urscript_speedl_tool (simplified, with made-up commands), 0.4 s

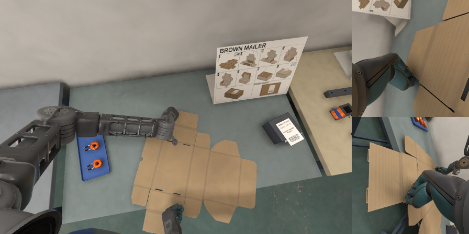R 10 846 -119, 44 88 16, -52 11 85, 0, tips 12 37 123, 21 45 124, 4 49 125, -12 51 122. L -48 841 319, -41 88 22, -63 -10 -77, 0, tips 13 -38 124, 21 -47 125, 4 -49 125, -13 -51 122. Base. Head 26 69. Camera 1638, 0 93 36, 100 0 0

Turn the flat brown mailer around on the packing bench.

right: speedl(in_tool([0.002, -0.001, -0.001, 0.00, 0.00, 0.00]), a=5)
right: rq_move(255)
right: set_thumb([0.000, 0.000, 0.000])
right: set_index([0.000, 0.000, 0.000])
right: set_middle([0.000, 0.000, 0.000])
right: set_ring([0.000, 0.000, 0.000])
left: speedl(in_tool([0.000, 0.002, -0.002, 0.00, 0.00, 0.00]), a=5)
left: rq_move(255)
left: set_thumb([0.000, 0.000, 0.000])
left: set_index([0.000, 0.000, 0.000])
left: set_middle([0.000, 0.000, 0.000])
left: set_ring([0.000, 0.000, 0.000])
set_base([0.000, 0.000, 0.000])
set_head([0.00, 0.00])
